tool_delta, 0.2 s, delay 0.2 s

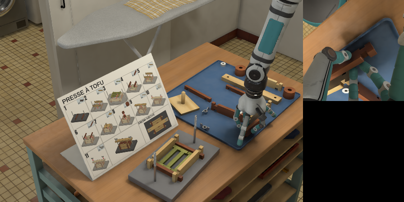R 356 1048 1280, 0 100 -1, -72 0 70, 24, tips 0 -20 147, 112 -36 129, 12 16 147, -12 16 147, -113 -36 129. Base. Camera 1086, 0 59 81, 100 1 0

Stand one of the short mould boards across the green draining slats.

R500500500500500500497t500502500i500500500m499498500r501498500l500500500 B500500500
